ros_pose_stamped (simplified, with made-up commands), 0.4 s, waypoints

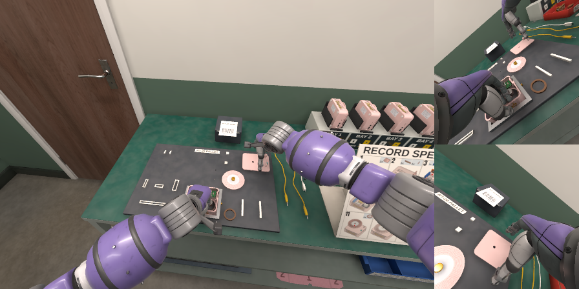R 599 -114 80, 0 0 -100, 100 0 0, 96, tips 15 -11 123, 24 103 125, 6 105 126, -10 40 66. L 384 73 46, 4 1 -100, -99 12 -4, 11, tips 14 -34 124, 23 -58 123, 6 -60 125, -10 -40 63. Base. Head 5 45. Camera 104 7 622, 71 6 -70, 8 -100 0
right_pose: {position: {x: 0.5991, y: -0.1142, z: 0.0796}, orientation: {x: 0.705, y: 0.709, z: 0.003, w: 0.001}}
right_gripper: {position: 0.0960}
right_thumb: {thumb_x: 0.0152, thumb_y: -0.0108, thumb_z: 0.1231}
right_index: {index_x: 0.0238, index_y: 0.1028, index_z: 0.1253}
right_middle: {middle_x: 0.0064, middle_y: 0.1047, middle_z: 0.1256}
right_ring: {ring_x: -0.0099, ring_y: 0.0402, ring_z: 0.0659}
left_pose: {position: {x: 0.3837, y: 0.0727, z: 0.0463}, orientation: {x: -0.662, y: 0.749, z: -0.011, w: 0.020}}
left_gripper: {position: 0.0107}
left_thumb: {thumb_x: 0.0145, thumb_y: -0.0335, thumb_z: 0.1243}
left_index: {index_x: 0.0229, index_y: -0.0581, index_z: 0.1234}
left_middle: {middle_x: 0.0056, middle_y: -0.0604, middle_z: 0.1251}
left_ring: {ring_x: -0.0100, ring_y: -0.0404, ring_z: 0.0628}
base: {forward: 0.0000, left: 0.0000, turn_left: 0.000}
head: {pan: 0.080, tilt: 0.781}

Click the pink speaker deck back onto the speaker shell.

right_pose: {position: {x: 0.6191, y: -0.1156, z: 0.0462}, orientation: {x: 0.719, y: 0.695, z: 0.002, w: 0.007}}
right_thumb: {thumb_x: 0.0150, thumb_y: -0.0120, thumb_z: 0.1237}
right_index: {index_x: 0.0233, index_y: 0.1054, index_z: 0.1248}
right_middle: {middle_x: 0.0064, middle_y: 0.1045, middle_z: 0.1257}
right_ring: {ring_x: -0.0099, ring_y: 0.0403, ring_z: 0.0651}
left_pose: {position: {x: 0.3914, y: 0.1191, z: 0.0952}, orientation: {x: -0.622, y: 0.783, z: -0.008, w: 0.015}}
left_gripper: {position: 0.0134}
left_thumb: {thumb_x: 0.0146, thumb_y: -0.0333, thumb_z: 0.1243}
left_index: {index_x: 0.0237, index_y: -0.0625, index_z: 0.1258}
left_middle: {middle_x: 0.0065, middle_y: -0.0602, middle_z: 0.1256}
left_ring: {ring_x: -0.0100, ring_y: -0.0404, ring_z: 0.0650}
base: {forward: 0.0000, left: -0.0002, turn_left: 0.000}
